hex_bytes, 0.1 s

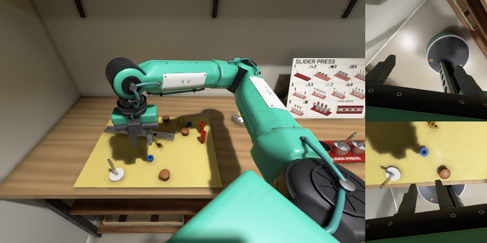R -123 357 308, 0 100 0, 99 0 13, 34. L -459 199 -61, 0 100 -1, 80 0 61, 110. Base. Head -37 42. Camera 528, 0 67 75, 100 0 0

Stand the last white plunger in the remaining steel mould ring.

7E76D983D7FC7FA7BDB09800800800800800800000800800800800800
